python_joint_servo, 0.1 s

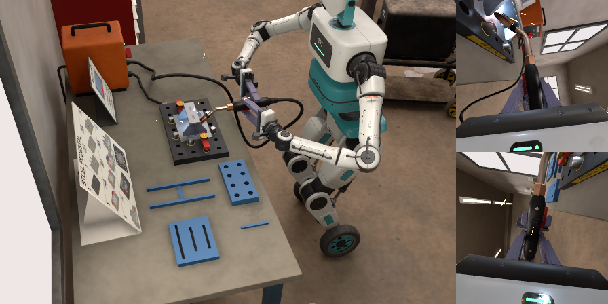R joints 52 40 -75 100 -23 34 -8, 422 75 111, -1 100 -1, 0 -1 -100, 36. L joints 20 51 -36 108 140 -36 3, 469 68 108, 32 -95 0, 0 0 100, 42. Torso joints 313. Base. Camera 948 1633 1308, -19 -72 -66, -97 24 2
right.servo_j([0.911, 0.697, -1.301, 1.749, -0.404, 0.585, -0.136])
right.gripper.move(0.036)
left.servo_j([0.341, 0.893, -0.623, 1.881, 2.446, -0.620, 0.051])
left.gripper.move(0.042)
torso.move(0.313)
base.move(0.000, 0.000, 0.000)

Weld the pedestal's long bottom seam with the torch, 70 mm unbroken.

right.servo_j([0.898, 0.693, -1.293, 1.758, -0.397, 0.570, -0.143])
right.gripper.move(0.000)
left.servo_j([0.338, 0.899, -0.618, 1.882, 2.447, -0.623, 0.050])
left.gripper.move(0.020)
